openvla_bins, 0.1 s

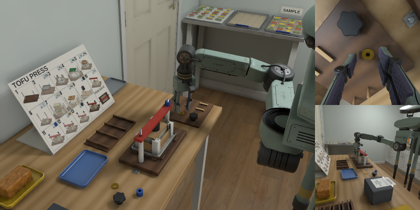R 110 8 1392, -2 84 54, -94 17 -29, 40. Base. Camera 802, 1 -84 -54

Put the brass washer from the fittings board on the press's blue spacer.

128 132 130 128 128 128 86 128 128 128
